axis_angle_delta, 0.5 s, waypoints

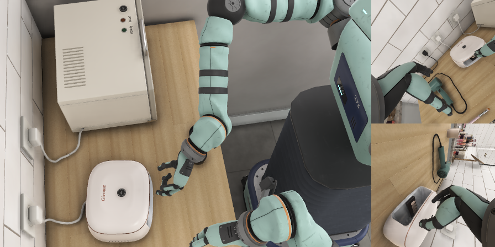R 584 85 961, 72 -19 -66, 20 98 -6, 33, tips 13 8 104, 12 70 105, 5 36 62. L 486 296 1142, 0 0 -100, -100 0 0, 81, tips 13 10 103, 18 -89 104, 3 -90 105. Camera 584 491 2082, -7 -44 -89, -99 15 0

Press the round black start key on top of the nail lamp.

right position: 6.0 -1.0 2.4; rotation: -0.66 0.09 -0.74 4.9; thumb: 0.0 0.0 0.0; index: 0.0 0.0 0.0; middle: 0.0 0.0 0.0
left position: 0.0 0.0 0.0; rotation: 0.57 -0.76 0.31 0.1
